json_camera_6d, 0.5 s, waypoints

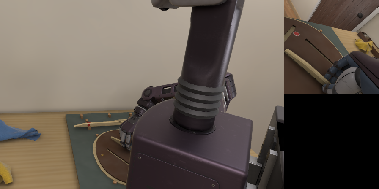R -47 190 965, -17 93 32, -66 13 -74, 4, tips 13 30 104, 20 47 105, 5 47 105, -8 34 53, -18 33 48. Base. Camera 558, 13 -93 -35
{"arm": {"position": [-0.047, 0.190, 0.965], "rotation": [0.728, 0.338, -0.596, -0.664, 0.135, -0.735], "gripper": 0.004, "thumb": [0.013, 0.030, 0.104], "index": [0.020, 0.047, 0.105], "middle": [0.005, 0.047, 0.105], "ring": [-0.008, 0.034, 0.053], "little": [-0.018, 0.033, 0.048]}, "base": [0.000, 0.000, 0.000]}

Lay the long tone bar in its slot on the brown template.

{"arm": {"position": [-0.048, 0.193, 0.966], "rotation": [0.729, 0.334, -0.597, -0.666, 0.147, -0.731], "gripper": 0.002, "thumb": [0.013, 0.031, 0.104], "index": [0.020, 0.046, 0.105], "middle": [0.005, 0.046, 0.104], "ring": [-0.008, 0.034, 0.053], "little": [-0.017, 0.033, 0.048]}, "base": [0.000, 0.000, 0.000]}
